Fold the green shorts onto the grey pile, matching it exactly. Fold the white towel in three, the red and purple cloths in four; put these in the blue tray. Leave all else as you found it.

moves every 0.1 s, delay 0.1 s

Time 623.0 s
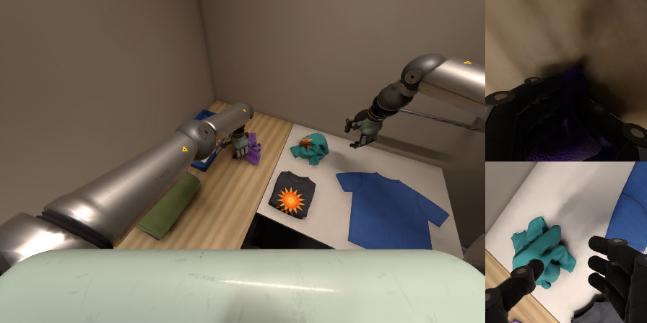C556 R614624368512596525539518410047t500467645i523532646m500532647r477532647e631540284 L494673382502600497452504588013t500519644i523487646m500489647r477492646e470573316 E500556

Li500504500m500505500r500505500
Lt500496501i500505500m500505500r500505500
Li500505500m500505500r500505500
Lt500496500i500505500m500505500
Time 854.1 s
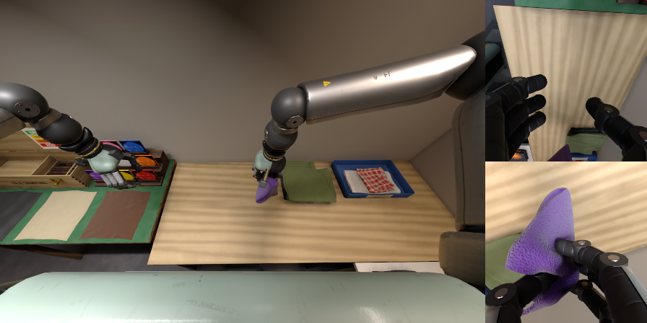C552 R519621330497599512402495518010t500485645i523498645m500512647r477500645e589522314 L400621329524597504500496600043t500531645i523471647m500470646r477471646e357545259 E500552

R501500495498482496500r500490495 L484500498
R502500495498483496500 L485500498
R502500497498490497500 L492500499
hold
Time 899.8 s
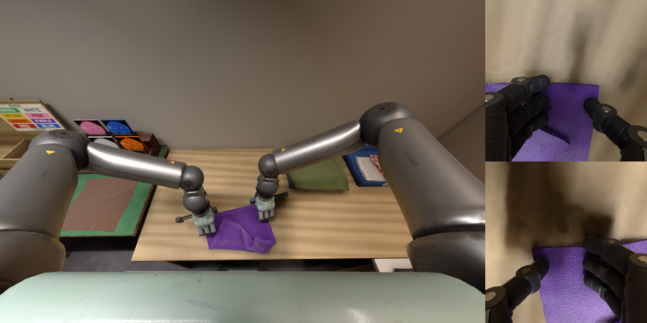C552 R520674320500600500525500403036t500472645i523526647m500526647r477526646e578557321 L462674306500600500476500597036t500528645i523474647m500474647r477474646e398567311 E500552

hold
hold
L501499499
hold
L501499499
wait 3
R501501499 L501501499
R501502499 L501502499
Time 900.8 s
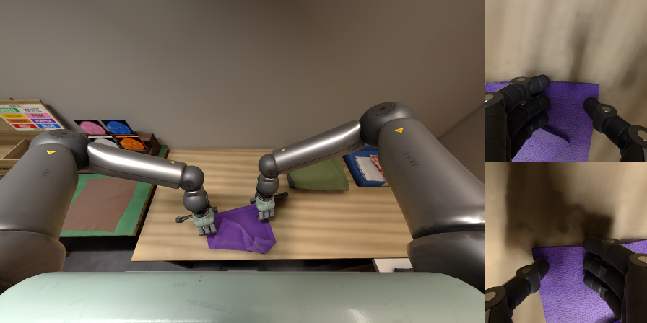C552 R520674320500600500525500403036t500472645i523526647m500526647r477526646e578557321 L463675306500600500476500597036t500528645i523474647m500474647r477474646e399567311 E500552

R500502499 L500502499
R500502499 L500502500
L500502500
R500501499 L500502499
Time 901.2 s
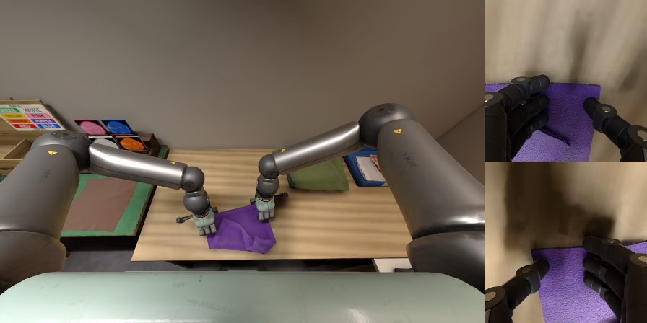C552 R520675320500600500525500403036t500472645i523526647m500526646r477526646e578557321 L463676306500600500476500597036t500528645i523474647m500474647r477474646e399568311 E500552

Rm500501500 L500502499
R500502500 L500502499
L500502499t500499500
Lr500500501
Rr500499501 Lm500499500
Rm500500501
hold
Rt500500499
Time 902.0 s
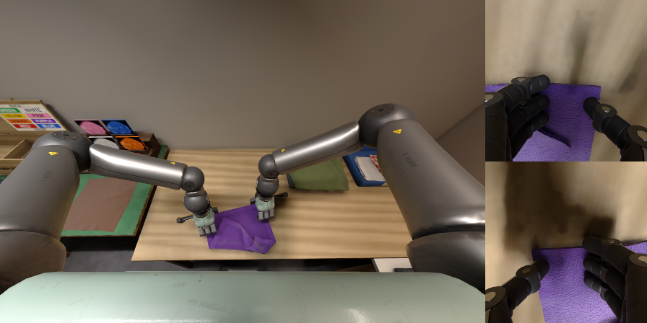C552 R520675321500600500525500403036t500473645i523526647m500526647r477526647e578557321 L463676306500600500476500597036t500528645i523474647m500474646r477474647e399568311 E500552

Rt500504500i500497500m500497500r500496500 Lt500496500i500503500m500503500r500504500
R500501499t500505500i500495500m500495500r500494500 Lt500495500i500505500m500504500r500505500
Rm500495500 Lr500505500
Rt500505500i500495500m500495500r500494500 Lt500495500i500505500m500504501r500505500
Rt500505500i500495500m500495500r500494500 Lt500495500i500505500m500504501r500505500
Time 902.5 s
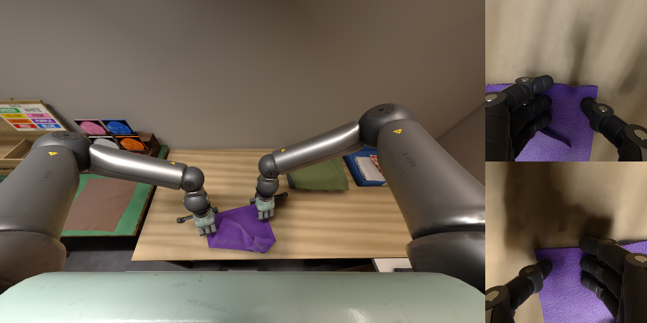C552 R520675320500600500525500403027t500477645i523521647m500521647r477521647e578557321 L463676306500600500476500597029t500524645i523479647m500477646r477478646e399568311 E500552

Rt500505500i500495500m500495500 Lt500495500i500505500m500504500r500505500
R501502500t500505500i500495500m500495500r500494500 Lt500495500i500505500m500505500r500505500
Rt500505500i500495500m500495500r500494500 Lt500495500i500505500m500505500r500505500
Rt500505500i500495500m500495500 Lt500495500i500505500r500505500
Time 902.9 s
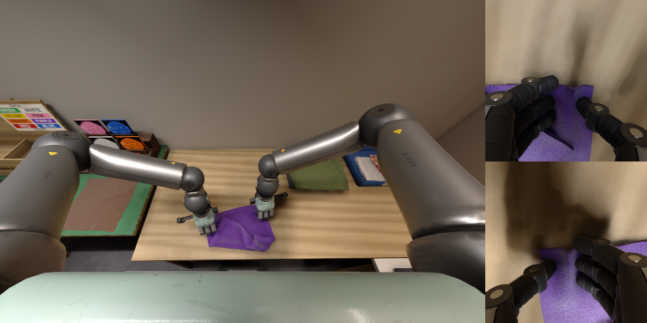C552 R520675321500600500525500403017t500482645i523515647m500516646r477516647e578557321 L463676306500600500476500597019t500519645i523484647m500482646r477483646e399568311 E500552

Rt500505500i500495500m500495500r500495500 Lt500495500i500505500m500505500r500505500
Rt500505500i500495500m500495500r500495500 Lt500495500i500505500m500505500r500505500
R501501499t500505500i500495500m500495500r500495500 Lt500495500i500505500r500505500
Rt500505500i500495500m500495500r500495500 Lt500495500i500505500m500504500r500505500
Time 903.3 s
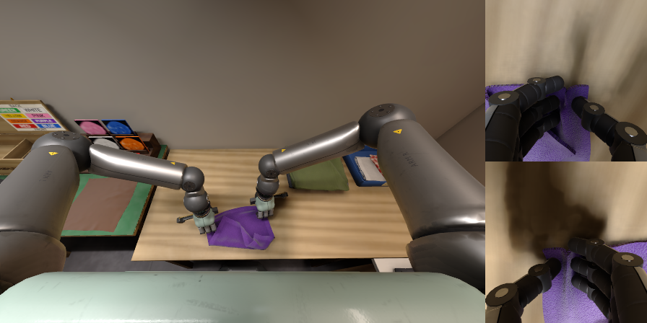C552 R520675321500600500525500403007t500486645i523510647m500511647r477511647e578557321 L463676306500600500476500597010t500514645i523490647m500486646r477488646e399568311 E500552

Rt500505500i500495500m500495500r500495500 Lt500495500i500505500m500505500r500505500
Rt500506500i500495500m500494500r500495500 Lt500495500i500505500r500505500
Rt500506500i500494500r500495500 Lt500495500i500505500m500505500r500505500
Rt500501499i500494500m500498499r500494500 Lt500499500i500506500m500505500r500506500
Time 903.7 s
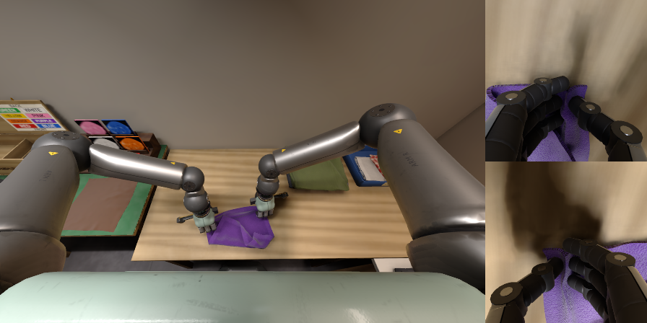C552 R520675321500600500525500403004t500488646i523504647m500510648r477506647e578557321 L463676306500600501476499597005t500512646i523495647m500489647r477492647e399568311 E500552

Rr500494500 Lm500506499r500506499
Rt500514494i500495497m500491496r500494497 Lm500507499r500507499
Rt500524488i500491494m500486494r500490494 Lm500507499r500502499
Rt500530483i500488493m500482492r500487492 Lt500492497i500503498m500504498r500504498
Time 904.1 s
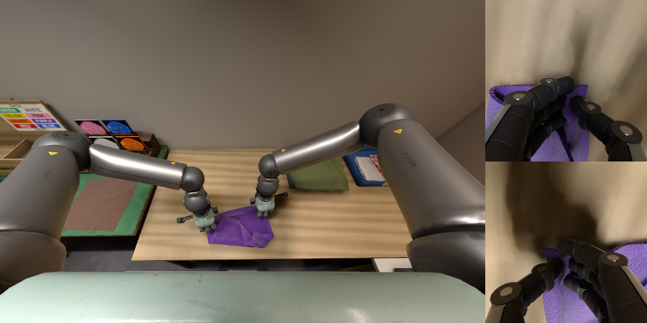C552 R520675321500600500525500403002t500490645i523498645m500510647r477502646e578557321 L463676306500600500476500597004t500513646i523499647m500491648r477494648e399568311 E500552

Ri500491495m500481492 L499502500t500482492i500508496m500509496r500510496
Lt500473485i500513493m500514493r500515493
Ri500499499r500492496 Lt500472483i500512493m500516492r500516492
R501502499 Li500508496
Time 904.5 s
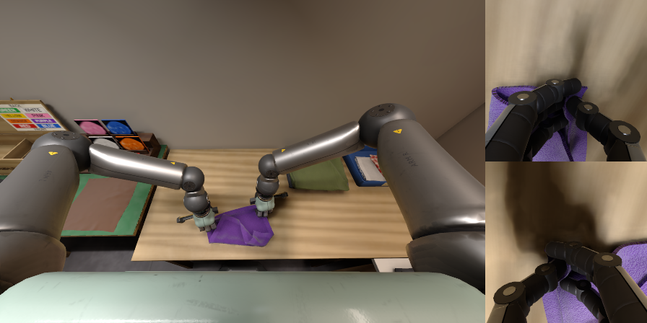C552 R520675320500600500525500403001t500492645i523489640m500511647r477499644e578557321 L463676306500600501476499597001t500508644i523510641m500490647r477499646e399568311 E500552

Lt500475485i500503499m500517493
hold
L499502498t500476486
hold
hold
hold
hold
L499503498
R501501499
L499502498
R501502499
hold
L499502498
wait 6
R501497500 L499497499
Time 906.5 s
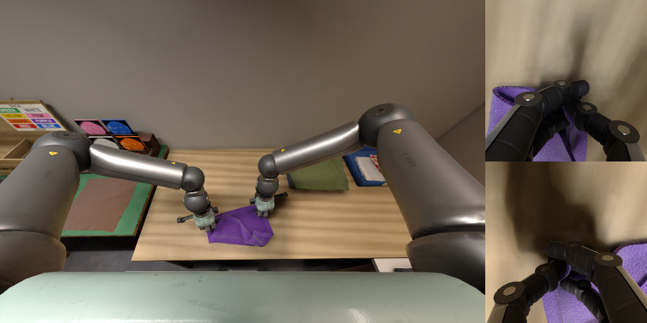C552 R520675321500600500525500403001t500492645i523490640m500511647r477499644e578557321 L463676306500600501476499597001t500507644i523513640m500489647r477499645e399568311 E500552

R501491500 L498491500
R501488501 L498488500
R502487501 L499486500
R502487501 L499486500m500520491
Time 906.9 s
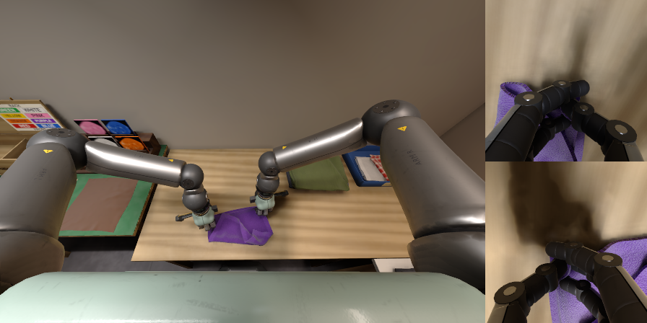C552 R520671321500600500525500403001t500493645i523490640m500511648r477498644e579554321 L463671307500600501476500597000t500504643i523513640m500488648r477500645e398565311 E500552

R502486501 L498486500
R502486502 L498486501
R502487501 L499487501
R502487501500501499500 L499487501
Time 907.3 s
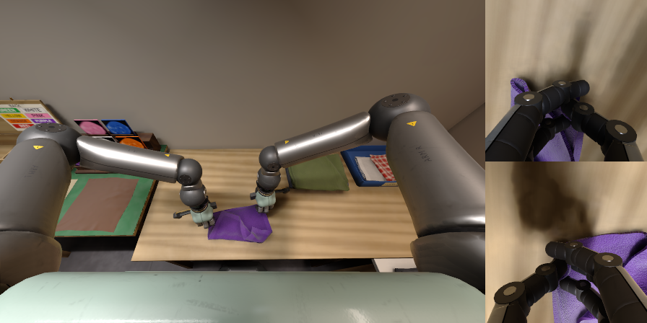C552 R520665322500600500525500403001t500493645i523490640m500511647r477498644e580551321 L463666307500600501476499597000t500504643i523513640m500488648r477500645e397562311 E500552

R502487501 L498486500499499501500
R502487502 L498486500
R502488502 L498487500
R502492501 L498492500
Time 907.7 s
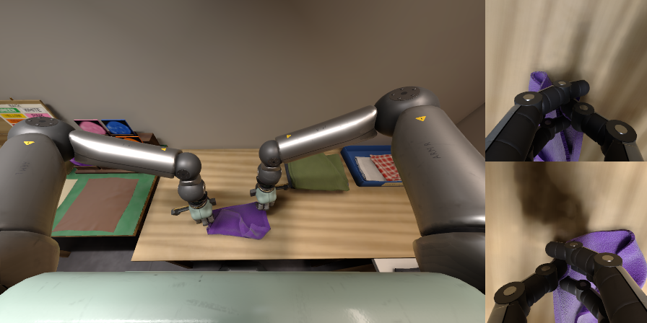C552 R520660323500600500524500403001t500493645i523490640m500511647r477498644e581547321 L462660308500600500475500597000t500504643i523513640m500488648r477500645e396558311 E500552

hold
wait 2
L499499498
hold
R502494501 L499494502500501500500
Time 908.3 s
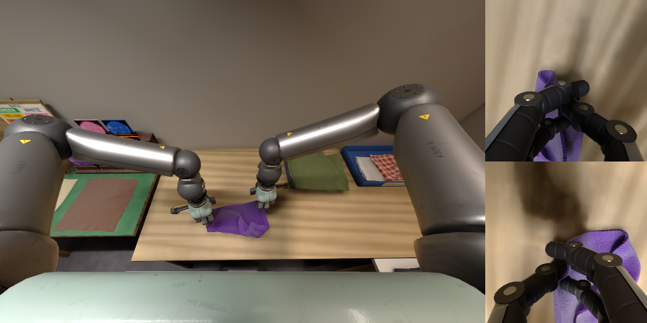C552 R520659323500600500524500403001t500493645i523490640m500511648r477498644e581547321 L462659308500600500475500597000t500504643i523513640m500488648r477500645e396558311 E500552

R502486505500501500500 L499486507
R501481508500502500500 L498481511500501500500e499479501
R501479509500502500500e501494498 L499479511500502501500e503473503
R501479509501502500500e501484498 L499478511e504474503
